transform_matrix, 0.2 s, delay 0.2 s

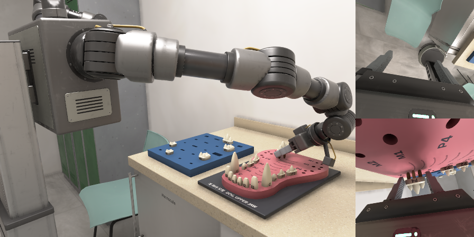R 602 -398 59, 4 80 -60, -100 6 0, 56. L 413 457 268, 0 0 -100, 0 -100 0, 110. Base. Camera -233 -853 400, 62 75 -23, 76 -65 -5
right matrix: -0.038 -0.998 0.044 0.602 -0.595 0.058 0.802 -0.398 -0.803 0.004 -0.596 0.059; gripper: 0.056
left matrix: 1.000 -0.002 0.000 0.413 -0.002 -1.000 0.001 0.457 0.000 -0.001 -1.000 0.268; gripper: 0.110
base: 0.000 0.000 0.000

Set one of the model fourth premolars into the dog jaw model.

right matrix: -0.038 -0.998 0.044 0.602 -0.594 0.058 0.802 -0.398 -0.803 0.004 -0.596 0.072
left matrix: 1.000 -0.002 0.000 0.414 -0.002 -1.000 0.001 0.457 0.000 -0.001 -1.000 0.268
